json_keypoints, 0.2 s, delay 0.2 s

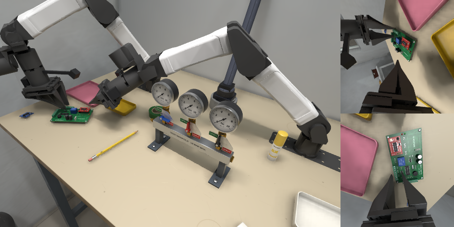R 390 -426 32, -8 12 -99, 80 60 1, 24. L 351 -320 68, 67 -54 -50, -22 51 -83, 0. Camera 673 207 436, -68 -45 -58, -58 81 4
{"right": {"points": [399.7, -441.0, 151.1, 372.2, -439.2, 32.3, 407.0, -413.0, 32.7]}, "left": {"points": [270.4, -254.5, 128.3, 348.7, -314.7, 59.4, 353.0, -324.8, 76.1]}}

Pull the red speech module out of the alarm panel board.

{"right": {"points": [387.3, -425.8, 172.3, 349.8, -423.4, 54.9, 394.6, -388.9, 54.9]}, "left": {"points": [270.8, -256.9, 125.1, 348.5, -318.2, 56.6, 353.0, -328.1, 73.4]}}
